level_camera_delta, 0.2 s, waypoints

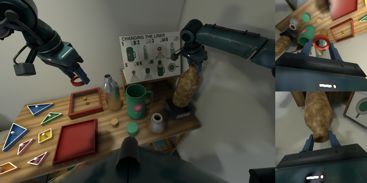R 301 298 479, 47 87 18, -37 1 93, 47. L -209 229 297, 10 97 23, -92 0 39, 54. Base. Camera 679, 0 71 71, 100 0 0

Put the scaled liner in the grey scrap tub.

R500499499501500500484 L500500499500500500487 B500500500
